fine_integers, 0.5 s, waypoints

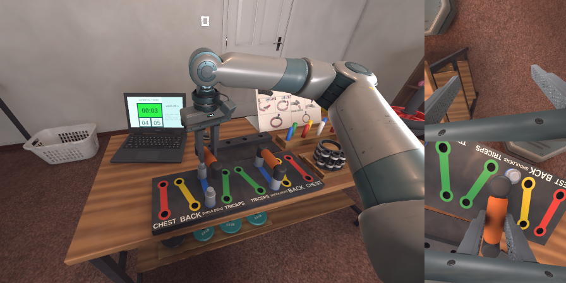R 517 -112 161, 1 -1 -100, -22 98 -1, 33. L 401 571 223, 0 0 -100, 0 100 0, 128. Base. Head -15 36. Camera 138 -22 501, 78 -22 -59, -27 -96 0
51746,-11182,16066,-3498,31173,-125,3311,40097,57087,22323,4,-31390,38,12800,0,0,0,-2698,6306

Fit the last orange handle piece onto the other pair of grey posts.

49578,-9936,14747,-152,31401,-35,2346,40090,57057,22340,5,-31404,24,12800,5,-20,1,-2693,6307
